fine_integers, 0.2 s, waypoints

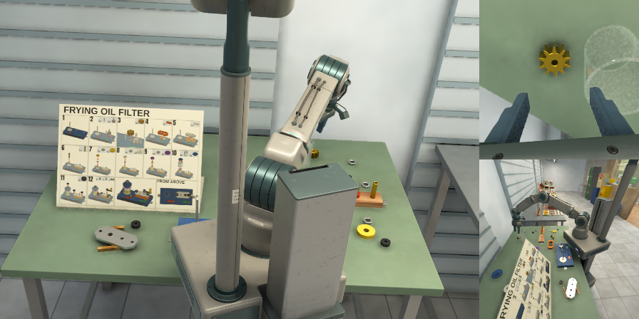R 608 -419 100, 21 11 -97, -44 90 0, 64. Base. Camera -882 454 1060, 78 -31 -54, -34 -94 4
60839,-41875,10014,-6594,28303,822,6396,0,0,0

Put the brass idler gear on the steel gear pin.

60491,-41272,10096,-6603,28300,816,6396,-4,0,-3
